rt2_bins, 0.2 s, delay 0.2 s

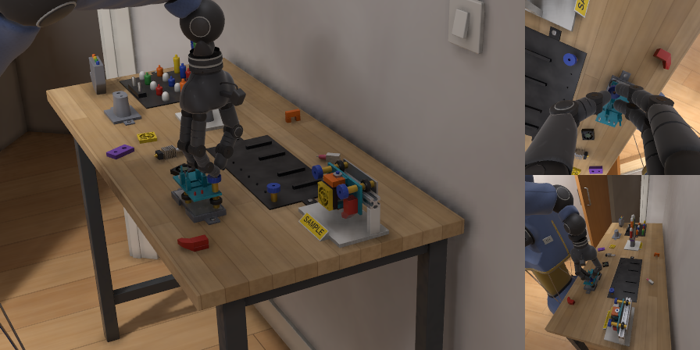R 639 -211 104, 0 0 -100, -85 -53 0, 5, tips 0 -14 177, 15 13 179, -15 13 179. Base. Camera 449 -1667 759, 17 89 -42, 98 -21 -5

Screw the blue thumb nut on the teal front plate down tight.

0 127 129 128 128 127 193 248 128 128 128 128 128 128 128 128 128 128 128 128
